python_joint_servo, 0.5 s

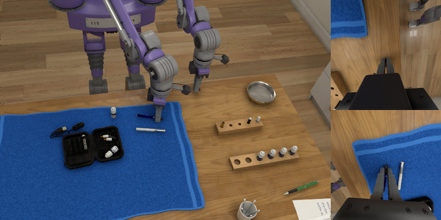R joints -24 54 120 -2 85 132, 561 89 25, 0 0 -100, 95 -31 0, 8. L joints 10 35 143 1 84 -102, 448 263 21, 0 0 -100, -100 4 0, 4. Torso joints 314. Camera 1221 -115 946, -58 20 -79, 22 97 8
right.servo_j([-0.419, 0.937, 2.101, -0.037, 1.477, 2.311])
right.gripper.move(0.008)
left.servo_j([0.174, 0.616, 2.494, 0.013, 1.471, -1.781])
left.gripper.move(0.004)
torso.move(0.314)

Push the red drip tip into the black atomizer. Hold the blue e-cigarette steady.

right.servo_j([-0.338, 0.833, 2.114, 0.064, 1.372, 2.413])
right.gripper.move(0.004)
left.servo_j([0.092, 0.575, 2.354, 0.092, 1.412, -1.476])
left.gripper.move(0.000)
